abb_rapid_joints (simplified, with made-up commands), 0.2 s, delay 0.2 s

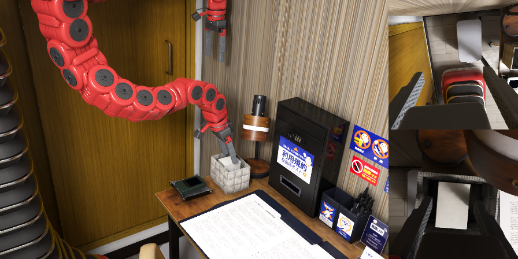R joints -21 4 22 20 37 -25 18, 609 -215 110, 34 -3 -94, -7 -100 0, 56. L joints 12 31 -15 2 2 -34 20, 706 52 385, 0 0 -100, 0 -100 0, 80. Torso joints 845. Camera -80 -1145 810, 45 77 -46, 87 -50 1
T_ROB_R: MoveAbsJ [-21.2,4.3,22.1,19.7,36.7,-25.2,18.1], v10, fine, tool0;
T_ROB_R: g_MoveTo 56.0;
T_ROB_L: MoveAbsJ [11.5,31.3,-15.4,2.0,2.0,-33.8,19.5], v10, fine, tool0;
T_ROB_L: g_MoveTo 80.0;
Set_torso [845.3];

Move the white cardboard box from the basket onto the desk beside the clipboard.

T_ROB_R: MoveAbsJ [-22.9,4.5,21.4,18.3,35.7,-23.8,16.1], v80, fine, tool0;
T_ROB_L: MoveAbsJ [11.4,31.3,-15.3,2.0,2.0,-33.7,19.5], v10, fine, tool0;
